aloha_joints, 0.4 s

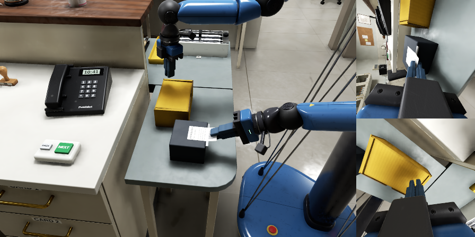R joints -21 32 60 0 -91 -33, 593 -16 137, 3 1 -100, 81 -58 2, 5. L joints -19 -33 98 -84 -23 6, 376 205 81, 90 11 -43, -43 -5 -90, 5. Torso joints 786. Base. Camera 315 800 657, 22 -72 -66, -96 -28 -2
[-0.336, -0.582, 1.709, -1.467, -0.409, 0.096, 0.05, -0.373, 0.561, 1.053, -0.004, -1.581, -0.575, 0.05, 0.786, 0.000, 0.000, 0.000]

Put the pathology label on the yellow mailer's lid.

[-0.354, -0.608, 1.766, -1.389, -0.428, 0.020, 0.00, -0.373, 0.559, 1.060, -0.004, -1.584, -0.575, 0.08, 0.786, 0.000, 0.000, 0.000]
